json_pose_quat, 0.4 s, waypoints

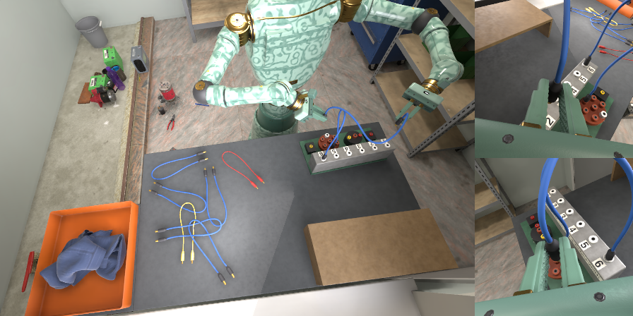R 483 -16 269, 33 78 -53, 92 -39 0, 14. L 580 244 276, 42 -78 -47, -88 -47 0, 14. Base. Camera 955 -416 1028, -45 5 -89, 24 97 -7
{"right": {"position": [0.483, -0.016, 0.269], "rotation": [0.267, -0.729, -0.485, -0.402], "gripper": 0.014}, "left": {"position": [0.580, 0.244, 0.276], "rotation": [0.266, 0.734, -0.441, 0.443], "gripper": 0.014}, "base": [0.000, 0.000, 0.000]}

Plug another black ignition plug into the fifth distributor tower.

{"right": {"position": [0.484, -0.011, 0.174], "rotation": [0.271, -0.728, -0.482, -0.406], "gripper": 0.000}, "left": {"position": [0.595, 0.220, 0.191], "rotation": [0.265, 0.735, -0.440, 0.443], "gripper": 0.000}}
